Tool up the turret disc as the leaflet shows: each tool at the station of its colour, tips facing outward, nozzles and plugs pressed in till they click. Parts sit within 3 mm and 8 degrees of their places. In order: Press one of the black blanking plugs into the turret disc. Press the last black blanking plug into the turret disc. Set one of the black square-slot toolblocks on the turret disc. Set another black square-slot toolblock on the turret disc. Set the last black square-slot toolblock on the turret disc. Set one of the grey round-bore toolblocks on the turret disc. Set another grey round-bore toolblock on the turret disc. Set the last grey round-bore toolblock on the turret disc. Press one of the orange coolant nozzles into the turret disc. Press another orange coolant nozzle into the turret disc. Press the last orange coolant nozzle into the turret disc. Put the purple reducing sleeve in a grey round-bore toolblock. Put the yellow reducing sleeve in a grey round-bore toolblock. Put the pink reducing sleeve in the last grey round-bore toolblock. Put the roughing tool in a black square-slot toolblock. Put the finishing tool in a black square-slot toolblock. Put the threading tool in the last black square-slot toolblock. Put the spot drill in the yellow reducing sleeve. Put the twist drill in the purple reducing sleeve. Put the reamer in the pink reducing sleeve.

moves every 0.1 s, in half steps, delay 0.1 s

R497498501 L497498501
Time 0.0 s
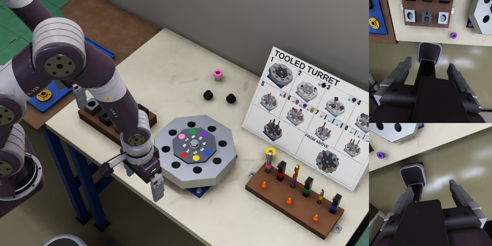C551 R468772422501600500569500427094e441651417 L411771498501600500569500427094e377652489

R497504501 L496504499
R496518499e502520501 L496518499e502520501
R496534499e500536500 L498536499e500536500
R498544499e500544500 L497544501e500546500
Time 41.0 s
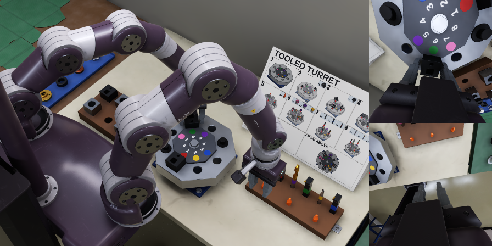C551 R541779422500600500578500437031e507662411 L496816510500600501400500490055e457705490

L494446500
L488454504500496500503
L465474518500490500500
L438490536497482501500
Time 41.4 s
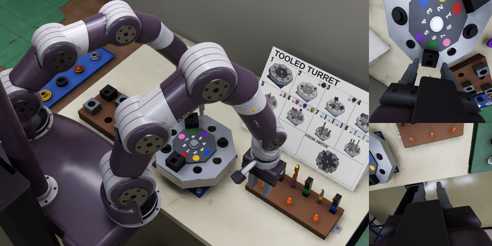C551 R541779422500600500578500437031e507662411 L495806510501600501401501489058e454696489

L408498552497472501500
L387498563500466500500
L376498567502464501500
L376500569501464503500
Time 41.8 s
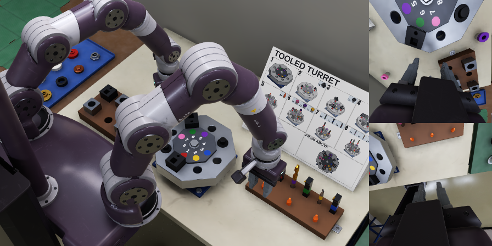C551 R541779422500600500578500437031e507662411 L478805521501600500404501471058e445690497

L378506570499462502500
L378512568499464502500
L378518568501464503500
L378526568502464501500
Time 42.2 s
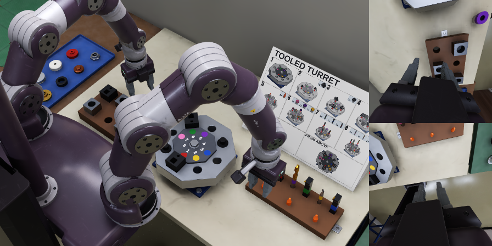C551 R541779422500600500578500437031e507662411 L452806536501600499416501446058e430688509

L386536565502466501500
L397544558501468503500
L428548540501478503500
L461544523502488501500
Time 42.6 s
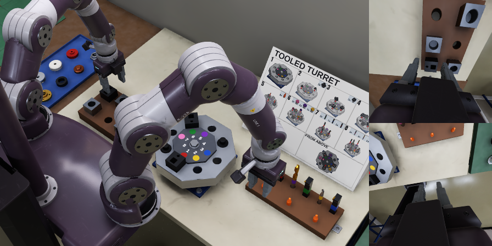C551 R541779422500600500578500437031e507662411 L428814550501600499432500426058e415694520

L484526509
hold
L498498499
hold
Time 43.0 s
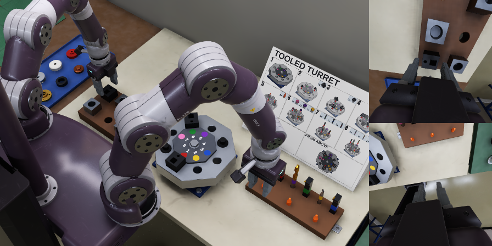C551 R541779422500600500578500437031e507662411 L422820553501600500436500423058e412700524

L500502500
L499516502
L499532502
L498532499
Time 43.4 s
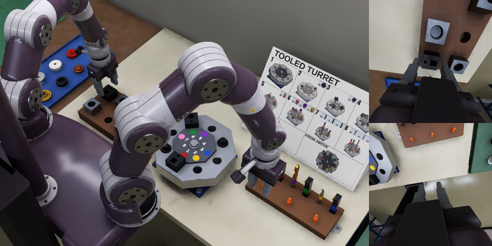C551 R541779422500600500578500437031e507662411 L422822553501600500436501423058e412701524

L498522499502500501500
L499510497
L499504497500500500474
hold
